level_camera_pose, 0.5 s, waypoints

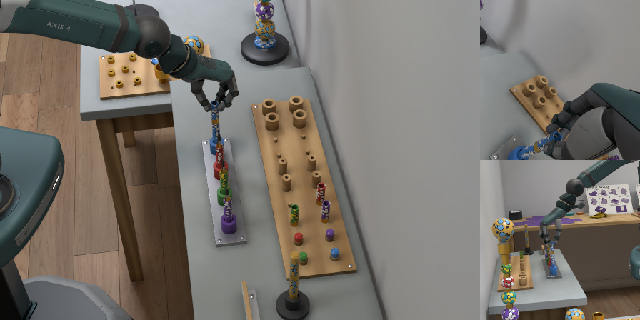R -78 1077 1164, 0 100 0, 95 0 30, 7, tips 15 34 124, 24 56 126, 6 57 125. Base. Camera 1210, -2 73 68, 100 2 0
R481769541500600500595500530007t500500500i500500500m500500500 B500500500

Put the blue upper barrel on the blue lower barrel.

R480769541500600500595500530013t500497500i500504500m500503500
